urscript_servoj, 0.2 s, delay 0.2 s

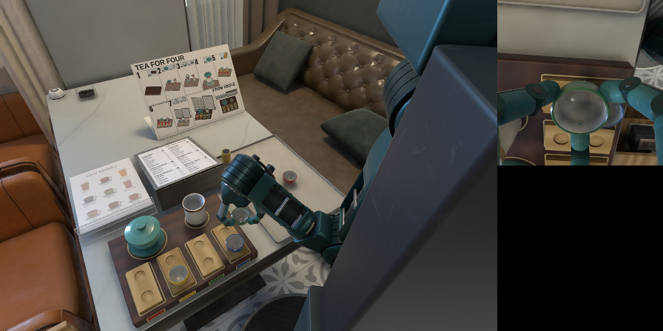R joints -83 -2 132 -40 -109 -132, 182 261 115, 1 -1 -100, -97 -25 -1, 41, tips 0 -29 152, 25 14 152, -25 14 152. Torso joints 660. Base. Camera -259 191 726, 72 8 -69, 13 -99 2
servoj([-1.4484, -0.0282, 2.3045, -0.6980, -1.8937, -2.3059])
rq_move(184)
set_thumb([0.000, -0.029, 0.152])
set_index([0.025, 0.014, 0.152])
set_middle([-0.025, 0.014, 0.152])
set_torso([0.660])
set_base([0.000, 0.000, 0.0000])

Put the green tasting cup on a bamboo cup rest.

servoj([-1.7104, 0.0383, 2.1674, -0.6591, -1.8260, -2.2642])
rq_move(209)
set_thumb([0.000, -0.022, 0.149])
set_index([0.015, 0.008, 0.148])
set_middle([-0.014, 0.008, 0.147])
set_base([0.000, 0.000, 0.0001])
